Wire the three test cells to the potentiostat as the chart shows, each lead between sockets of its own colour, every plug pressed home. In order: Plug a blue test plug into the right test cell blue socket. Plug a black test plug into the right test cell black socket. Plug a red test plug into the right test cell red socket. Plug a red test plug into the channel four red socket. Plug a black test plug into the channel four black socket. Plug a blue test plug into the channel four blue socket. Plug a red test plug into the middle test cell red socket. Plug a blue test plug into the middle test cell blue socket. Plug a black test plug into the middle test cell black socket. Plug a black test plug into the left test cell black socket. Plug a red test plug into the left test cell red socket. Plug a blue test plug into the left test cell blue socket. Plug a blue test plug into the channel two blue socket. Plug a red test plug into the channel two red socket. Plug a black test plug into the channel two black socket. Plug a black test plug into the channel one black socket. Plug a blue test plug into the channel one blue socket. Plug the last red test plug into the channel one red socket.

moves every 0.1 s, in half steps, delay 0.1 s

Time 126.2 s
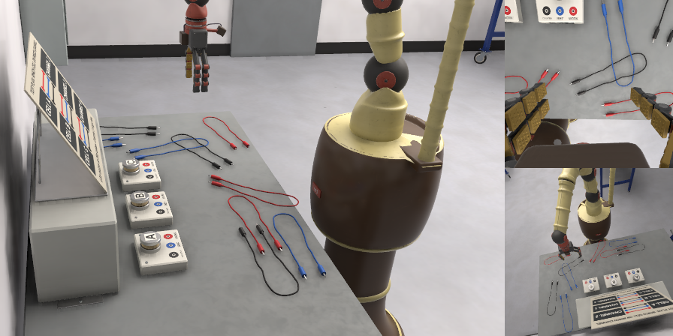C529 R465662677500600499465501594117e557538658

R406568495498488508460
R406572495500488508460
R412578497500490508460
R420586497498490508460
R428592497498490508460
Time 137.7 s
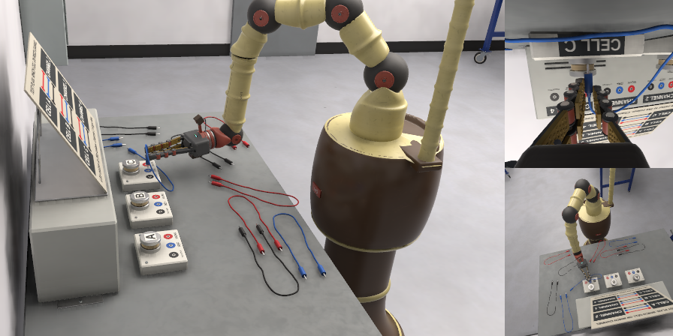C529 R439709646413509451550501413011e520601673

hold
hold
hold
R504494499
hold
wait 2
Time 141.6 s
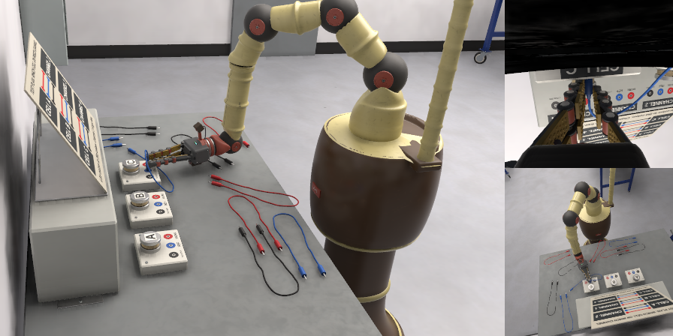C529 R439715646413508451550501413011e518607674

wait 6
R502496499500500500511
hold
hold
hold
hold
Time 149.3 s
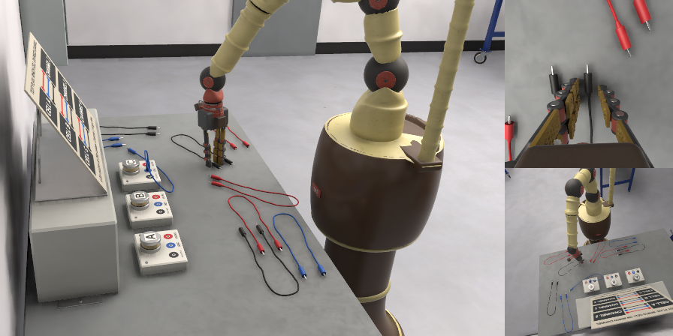C529 R486724672506600494425500434029e540569663

hold
hold
R504498499
hold
hold
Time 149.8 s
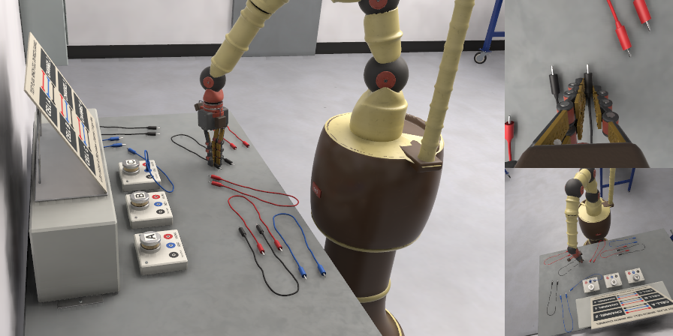C529 R486724672506600494425500434012e540569663

hold
hold
hold
R501484496
R502468494500502500500
R500452494494522500500
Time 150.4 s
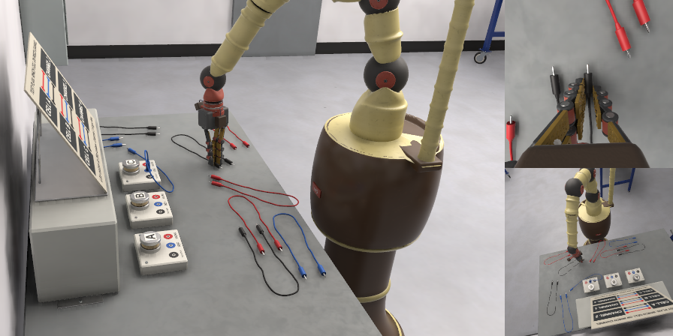C529 R486722672506600494424500434012e541568663

R500444494488544499500
R500438492480566497500
R498434491474582495500
R498432491470592490500
R499432489466596487500
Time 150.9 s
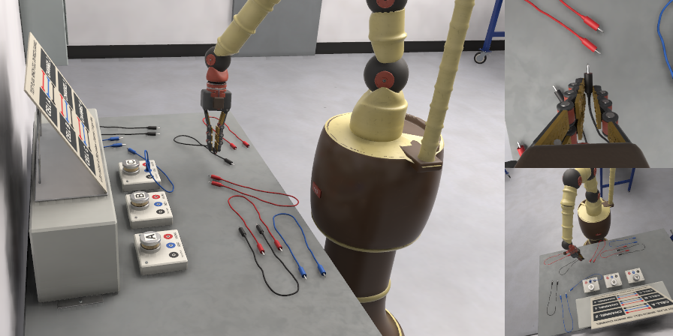C529 R486707670500597477401496484011e548560665

R499432489463596484500
R499432489462594481500
R497430489461592477500
R497432487457590474500
R496432484454586473500
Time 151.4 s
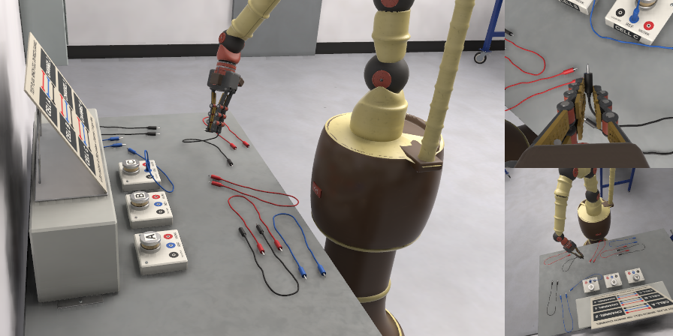C529 R485690667483586452426522564012e558552671

R495434480452582470500
R492442469449578467500
R487454455445574466500
R484476444443568466500
R481496439442564463500
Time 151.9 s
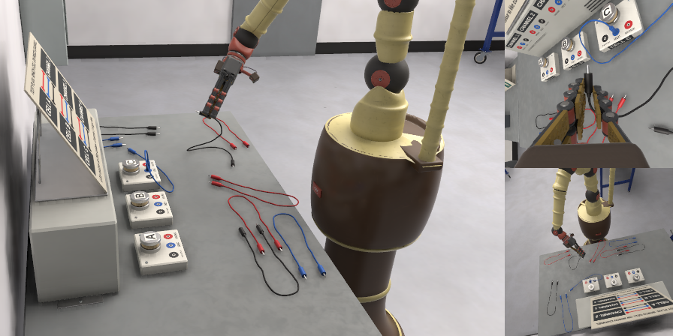C529 R482675659463567436495568573012e564547672

R481514441438562462500
R480522445436560462500
R479528449434558459500
R474528451431556458500
R466528458428554460500
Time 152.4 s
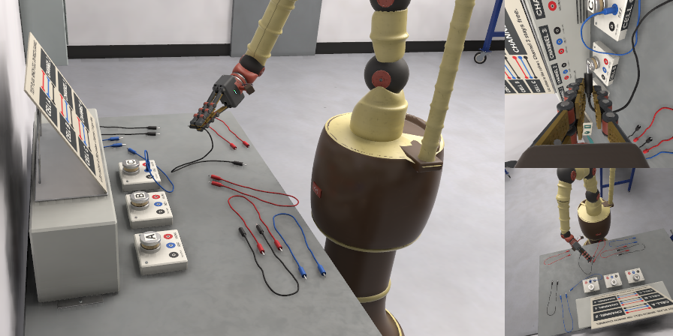C529 R475681645445544429552585512012e555555674

R460530464426552461500
R454530473423552462500
R449530480423550462500
R450530486424546467500
R448530492429542472500
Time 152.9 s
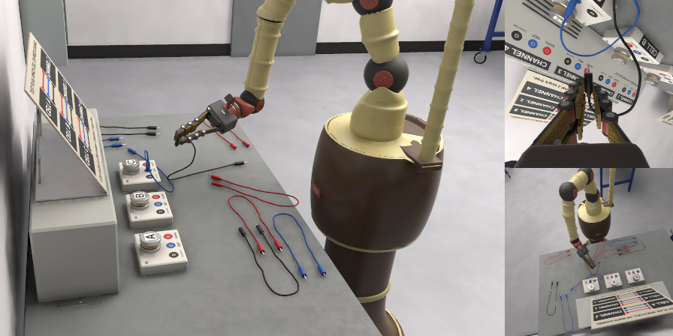C529 R462689638424519438563542435012e538572673

R450532495440534477500
R452534495453524483500
R456540494474514491500
R460544495
R471544494
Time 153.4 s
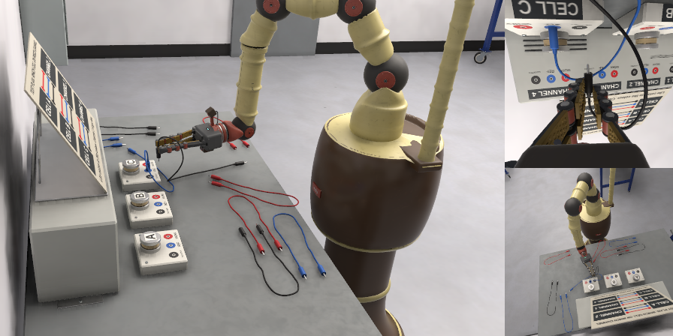C529 R448699637413508451549500413012e526589667

R480540497
R488532497
R495522496
R499508498
hold
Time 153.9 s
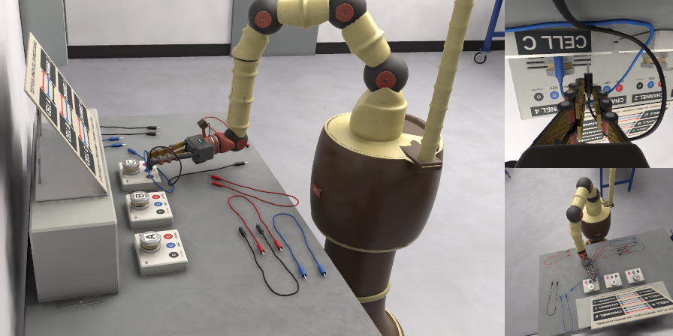C529 R443708636413508451549501413012e521599666

R502496499
hold
R502498499
R501502498499500502500
R500506500
R502508501501500502500
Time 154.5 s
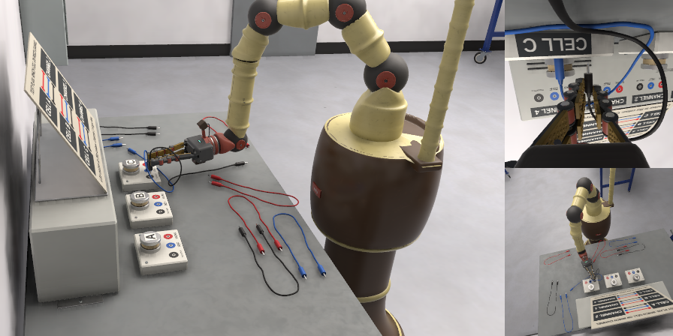C529 R443709636413508451549501413012e520600666

R502508501
R502506499
R502506499
R502508499
R504508499
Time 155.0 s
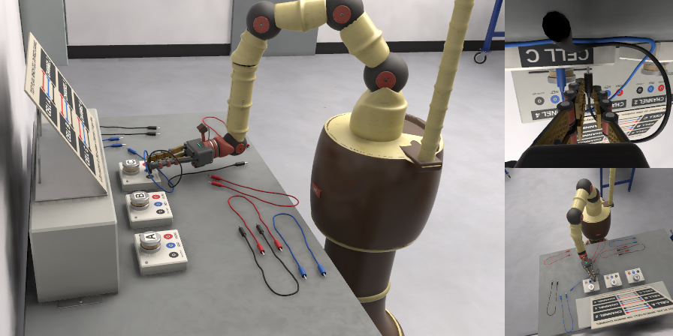C529 R442712636413507451549502413012e519603666

R504510499
R504512499
R504512499
R504514499
R504516499
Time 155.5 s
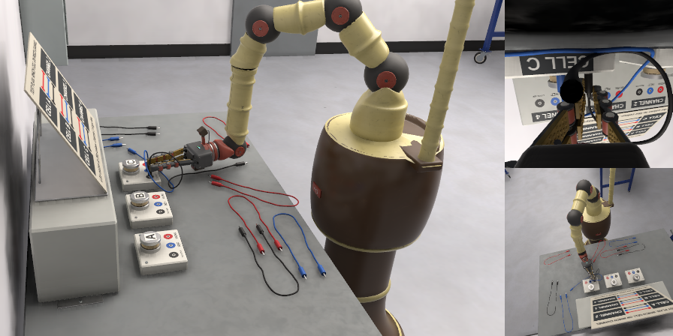C529 R442713636413506451549502413011e519606666

R504520499
R504520499
R506520500
R500498500500500500500
R504496499501500496500
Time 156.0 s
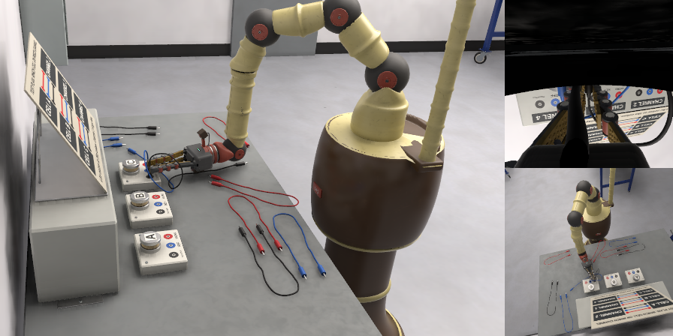C529 R442715636413504451549502413012e518609666

hold
hold
hold
hold
R506498502501500498500
R506496500
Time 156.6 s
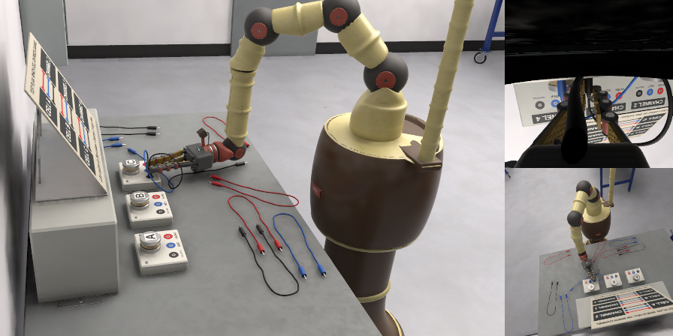C529 R442715636413506451549502413011e518608666

hold
R506496500501500498500
hold
hold
R502496499500500500500
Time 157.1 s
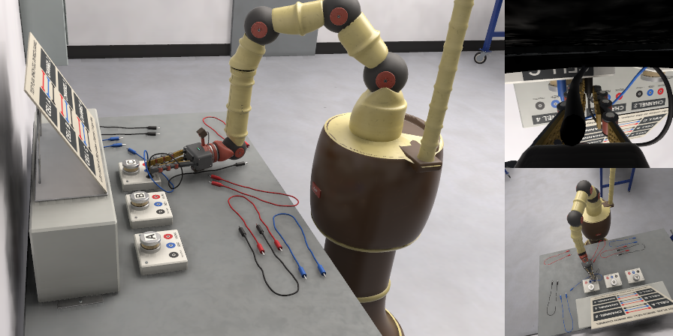C529 R442715636413507451549502413011e519607666

hold
hold
hold
R502496499500500500511
hold
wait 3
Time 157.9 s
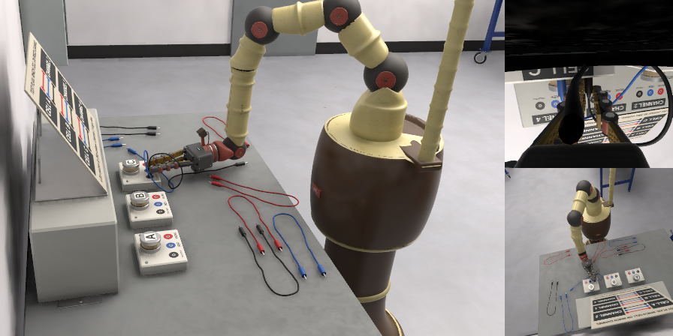C529 R442715636413507451549502413012e518607666

hold
hold
hold
R520488510500502500507
R538478519504502501500
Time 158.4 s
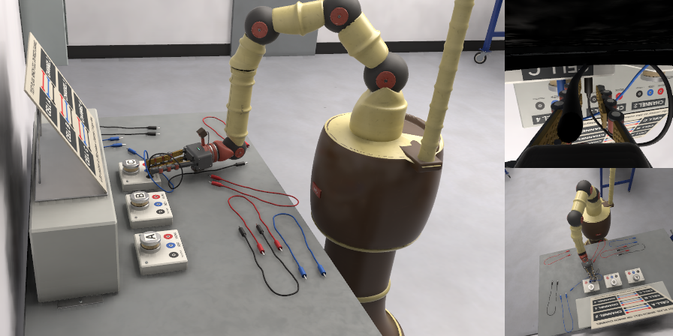C529 R442715636413507451549501413023e518607666

R551462526521494506500
R553450527542484514500
R547432525560474523500
R542422522573464528500
R534412520580456532500
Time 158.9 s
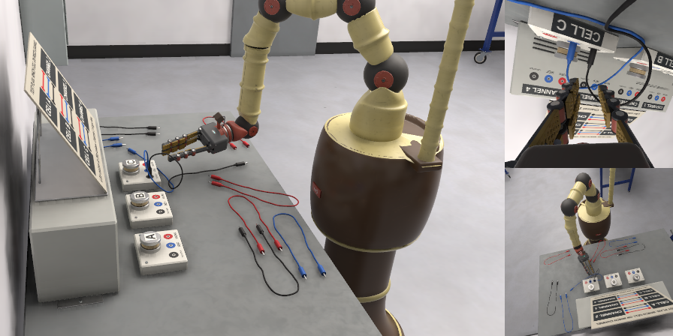C529 R455702643418515444557536426030e527592674

R532414521584452535500
R537424533583450539500
R545438550581450539500
R550458566576450540500
R554474575574448539500
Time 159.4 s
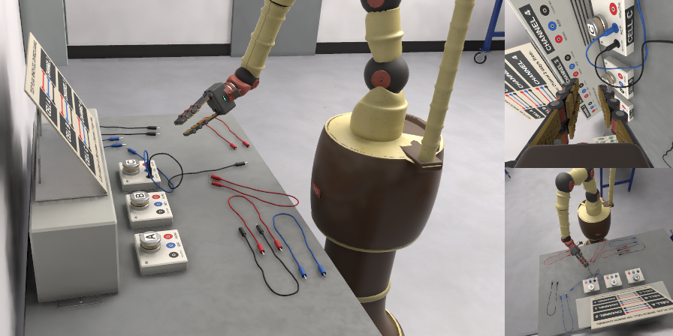C529 R466683653437539433552586501030e548564678

R556488577572446538500
R554494577571444536500
R556498577567442535500
R555500579566438533500
R557500580564436530500
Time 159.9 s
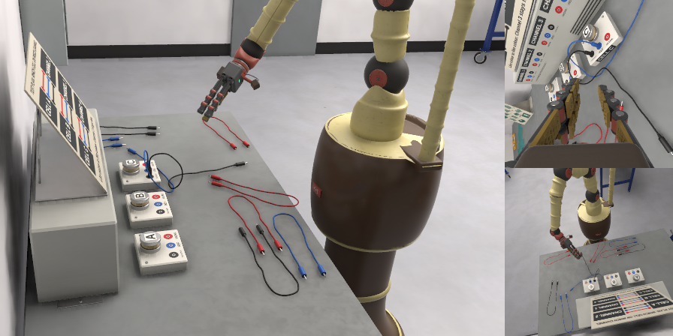C529 R481682673453562438503572570030e562554680

R554498581560434529500
R557498580557430526500
R557500580556428522500
R555506579553426519500
R554516577550424516500
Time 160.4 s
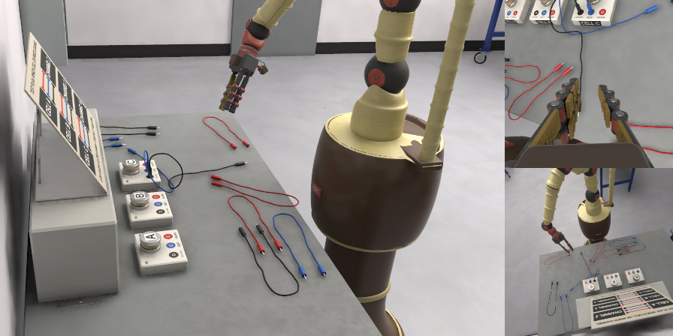C529 R496682695470583452440523577030e570549680

R550530574548422513500
R547544569545420510500
R540562557540414505500
R532574544539410502500
R524584534534412499500
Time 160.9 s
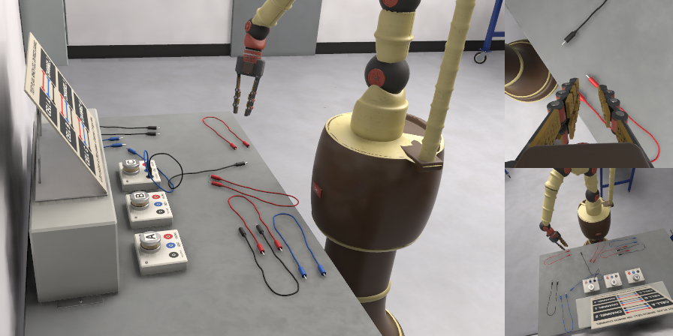C529 R508695712490596473401494516030e570552683

R520584526528418497500
R514576518522430496500
R509564511518444497500
R505550504511468499500
R502534501
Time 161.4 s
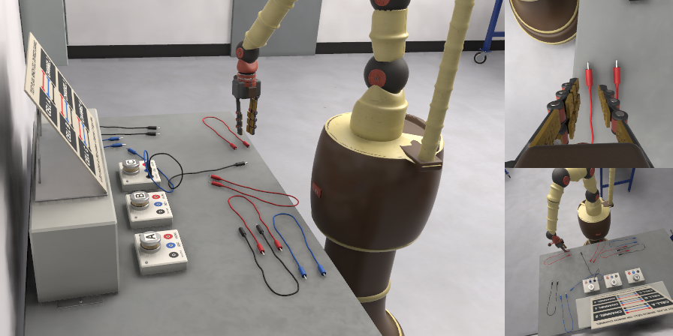C529 R512716718505599491412500453030e559562685

R502516499
hold
R501498498
hold
hold
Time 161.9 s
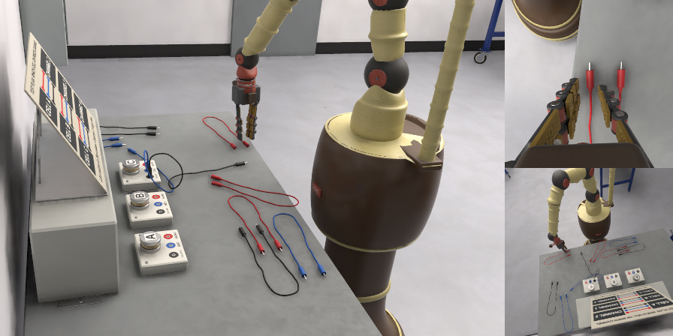C529 R512719718505600492412500452030e557565686

R501500496502502501500
R502502492
R502506492501502502500
R503508497
R504508499
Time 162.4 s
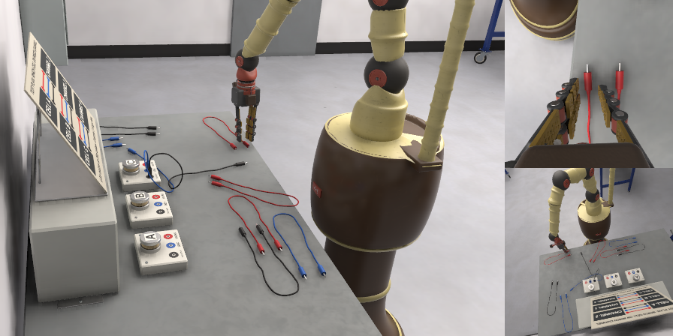C529 R512721717504600493412500453030e557566686

R502508501
R502508501
R502508499
R502506499500500500500
R502506499
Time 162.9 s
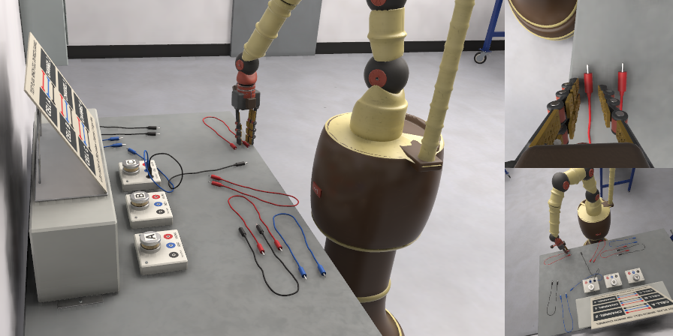C529 R512724717504600493412500453030e556568687

R502496499
hold
hold
hold
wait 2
R501496498500500500471
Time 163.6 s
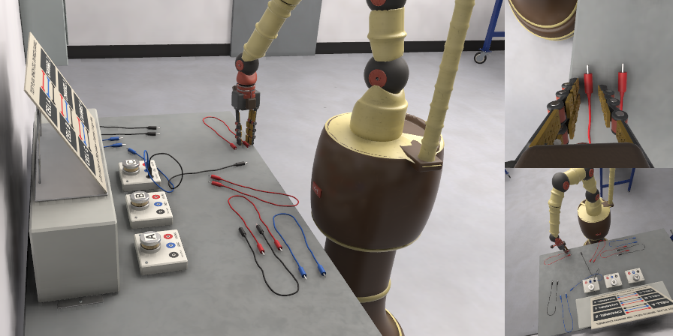C529 R512724717504600493412500453030e556568687

hold
hold
hold
hold
hold
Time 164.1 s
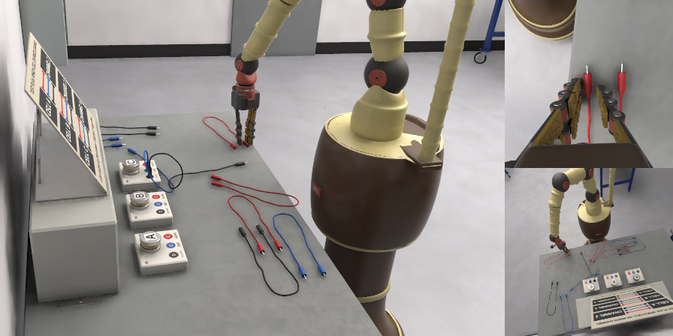C529 R512724717504600493412500453021e555568687

hold
hold
hold
hold
hold
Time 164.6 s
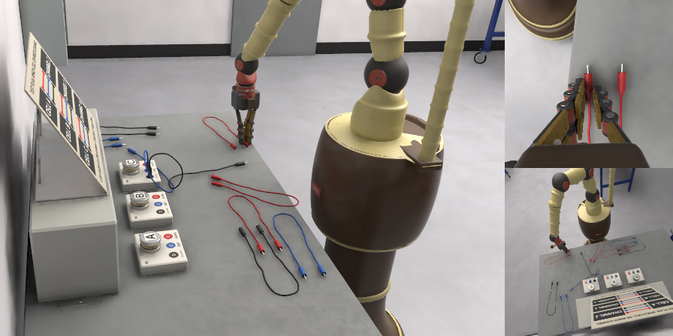C529 R512724717504600493412500453012e555568687

hold
R501476496495524503500
R500454494489550503500
R498430493481570503500
R499418489475584501500
R494404490471592500500
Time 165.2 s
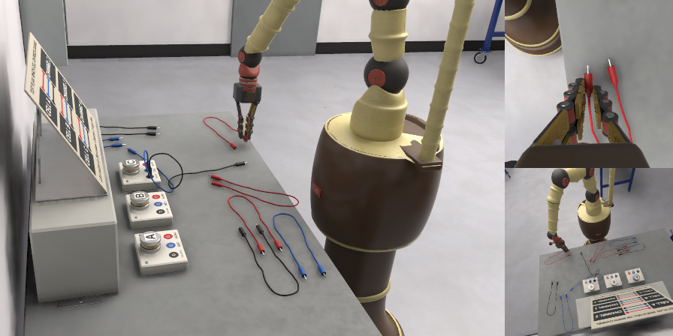C529 R511716716499599485401496484012e560563687

R495400488465596499500
R493396488462598496500
R492398485458596493500
R487400478455592490500
R482406468452586487500
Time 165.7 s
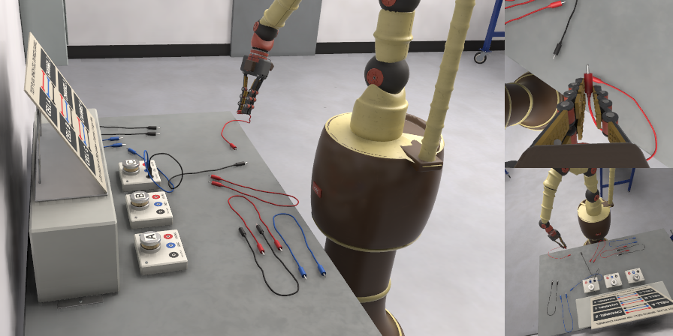C529 R509690713477591465426507567012e573550685

R471424448448578486500
R459446431447572483500
R450476418443568480500
R447496415441564480500
R448510415437562479500
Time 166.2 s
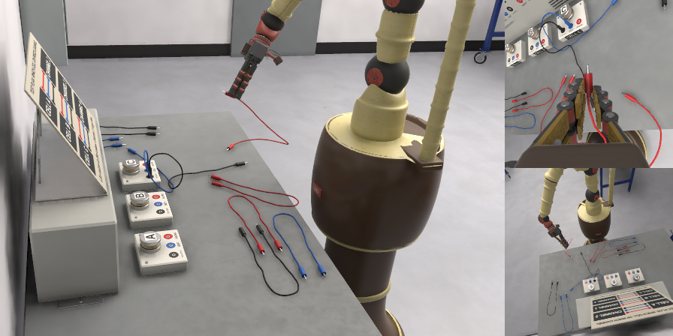C529 R499674698459576450490551585012e577545681

R450514416436560476500
R451516414433556473500
R451516414431554471500
R451516414430550468500
R448518415428548468500
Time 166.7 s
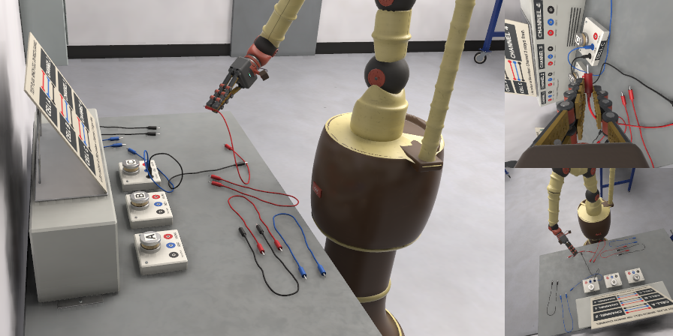C529 R484678676443554437543584533012e566552684

R445520421425546465500
R438524429423546464500
R430528444420544466500
R422534458418544467500
R417538477421542470500
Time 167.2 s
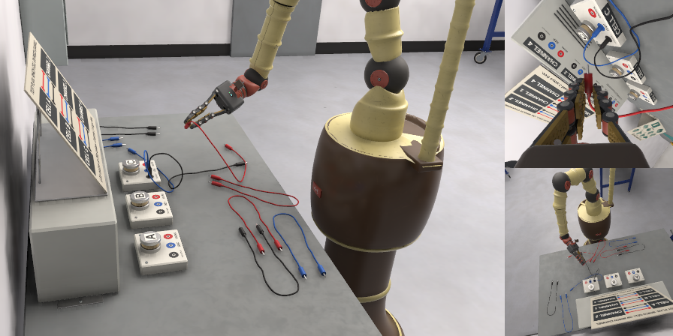C529 R467684657429529436566560455012e547566683

R417542492426540474500
R421548501439534479500
R427554503452526485500
R442556501473516493500
R458556501
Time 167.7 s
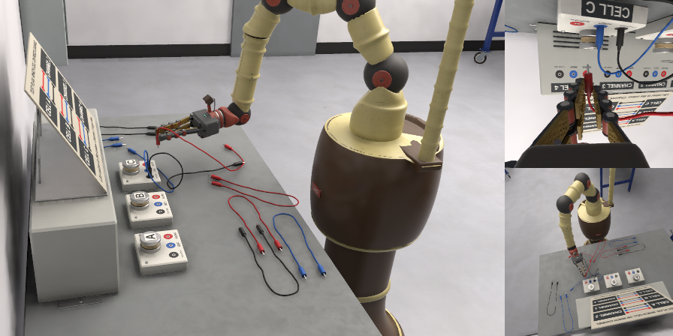C529 R444697655415509449552505415012e528590680

R475544501
R488532499
R497516497
hold
hold
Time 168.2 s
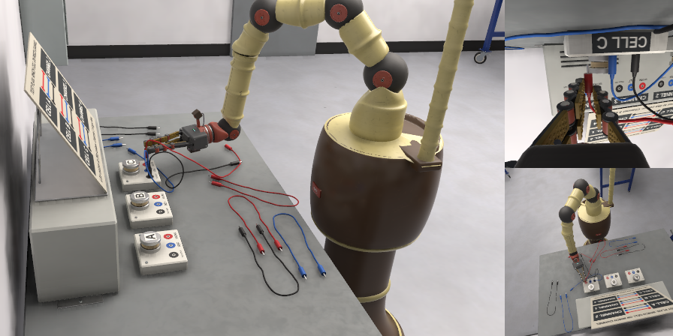C529 R437708656413508451549501413012e522602679

hold
hold
R500500500
R500504500
R501506498
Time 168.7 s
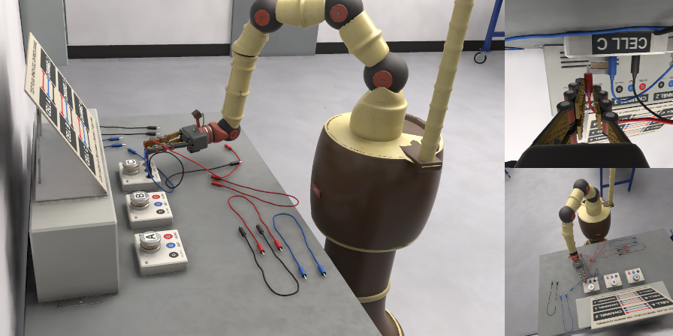C529 R437709656413508451549501413012e522602679

R501506498
R502506499501500498500
R502508499
R502508499
R502508499
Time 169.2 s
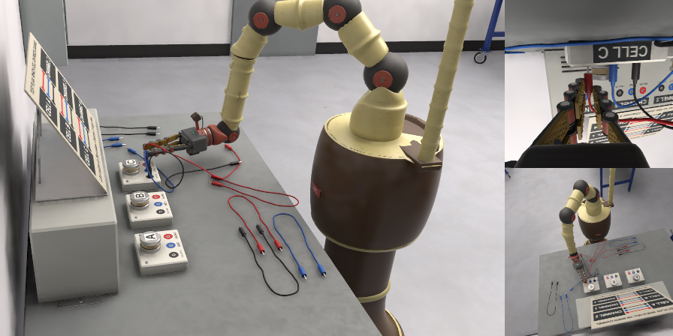C529 R436712656413509451549501413012e521604680

R502508499
R502510499
R504512499
R504512499
R504516499
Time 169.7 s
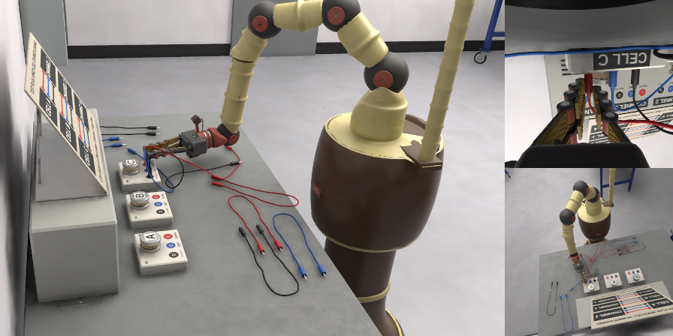C529 R436713656413508451549501413012e520607680

R504518499
R504520499
R504520499
R504524499
R502498499501500496500
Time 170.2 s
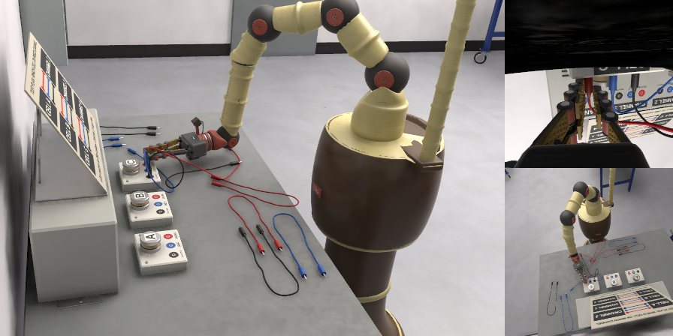C529 R436715656413506450550501413012e520610680

hold
hold
hold
hold
hold
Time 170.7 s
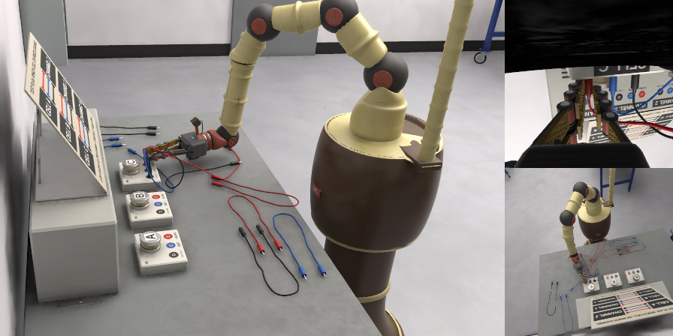C529 R436715656414508450550500413012e520608680

R506494500501502498500
R504492499
hold
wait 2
R502496499
hold
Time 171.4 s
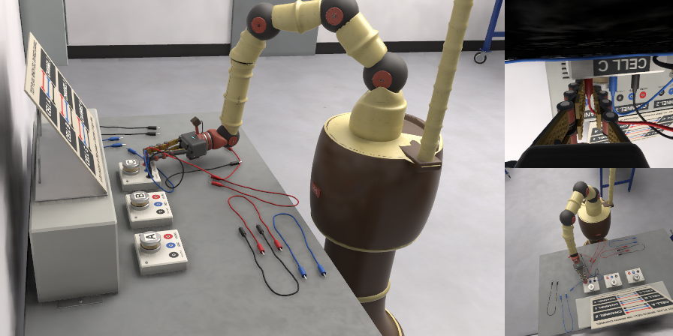C529 R436715656413509451549500413012e520607680

hold
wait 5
R502496499500500500511
hold
hold
hold
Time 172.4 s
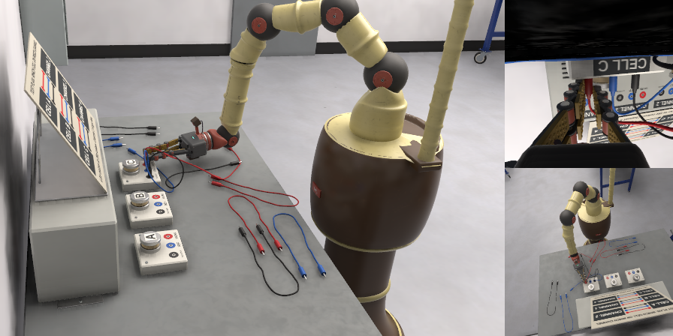C529 R436715655413509451549500413013e520607680

hold
hold
hold
hold
R518486509500502500507
R536474518502500501500
